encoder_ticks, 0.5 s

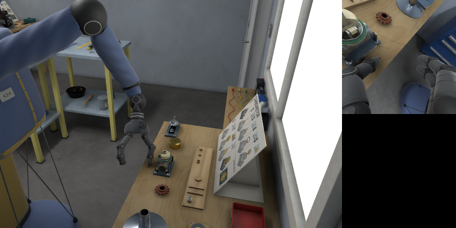R joints 121 -14 -139 103 -75 22 -28, 684 -45 39, 13 -67 -74, -84 -47 28, 99, tips 0 -62 177, 15 60 178, -15 60 178. Torso joints 602. Base. Camera 943 -959 810, -11 86 -50, 99 14 2
3420,1884,468,3222,1192,2300,1735,99,0,-62,177,15,60,178,-15,60,178,602,0,0,2048

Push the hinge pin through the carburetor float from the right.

3402,1879,471,3174,1161,2369,1764,100,0,-62,177,15,61,178,-15,61,178,602,0,0,2048
